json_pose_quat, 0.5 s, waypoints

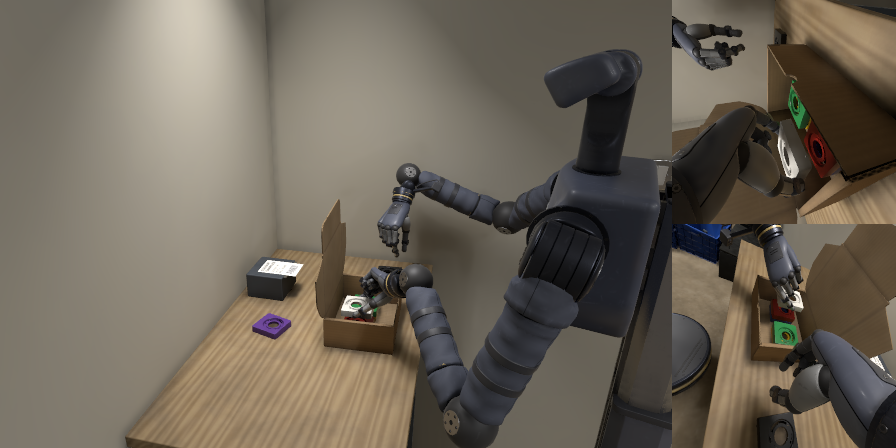R 513 -241 981, -16 3 -99, 17 99 0, 13, tips 15 27 124, 15 66 125, 6 43 74, -10 40 66, -21 39 60. L 512 15 939, 72 22 -66, -29 96 0, 47, tips 15 -5 125, 15 -89 126, 6 -45 63, -11 -43 56, -22 -42 51. Base. Camera 31 1006 1618, 45 -81 -39, -87 -48 0
{"right": {"position": [0.513, -0.241, 0.981], "rotation": [0.082, -0.086, -0.993, -0.007], "gripper": 0.013, "thumb": [0.015, 0.027, 0.124], "index": [0.015, 0.066, 0.125], "middle": [0.006, 0.043, 0.074], "ring": [-0.010, 0.040, 0.066], "little": [-0.021, 0.039, 0.060]}, "left": {"position": [0.512, 0.015, 0.939], "rotation": [0.409, -0.134, 0.901, 0.061], "gripper": 0.047, "thumb": [0.015, -0.005, 0.125], "index": [0.015, -0.089, 0.126], "middle": [0.006, -0.045, 0.063], "ring": [-0.011, -0.043, 0.056], "little": [-0.022, -0.042, 0.051]}, "base": [0.000, 0.000, 0.000]}

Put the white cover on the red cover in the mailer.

{"right": {"position": [0.513, -0.242, 0.981], "gripper": 0.012, "index": [0.015, 0.067, 0.125], "middle": [0.006, 0.044, 0.075], "ring": [-0.010, 0.041, 0.066], "little": [-0.022, 0.040, 0.058]}, "left": {"position": [0.512, 0.015, 0.903], "rotation": [0.407, -0.134, 0.901, 0.060], "gripper": 0.031, "thumb": [0.015, -0.019, 0.125], "index": [0.016, -0.075, 0.126], "middle": [0.007, -0.045, 0.063], "little": [-0.021, -0.041, 0.052]}, "base": [0.000, 0.000, 0.001]}
